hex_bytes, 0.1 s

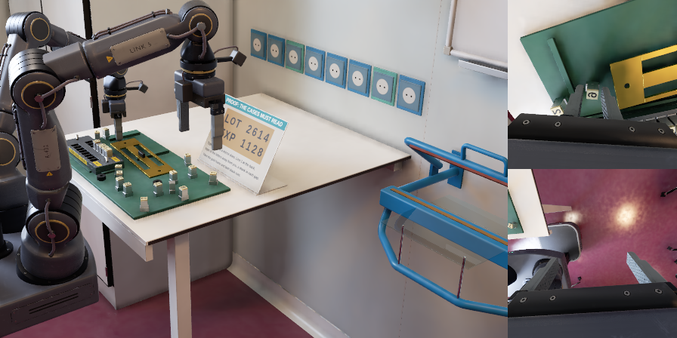R -100 481 1240, 0 100 0, 60 0 -80, 110. L -418 774 1991, 0 100 0, 27 0 -96, 28. Base. Camera 818, 1 41 91, 100 -1 0

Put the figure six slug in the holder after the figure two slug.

800800800800800800000802809808800800800BE7800800800
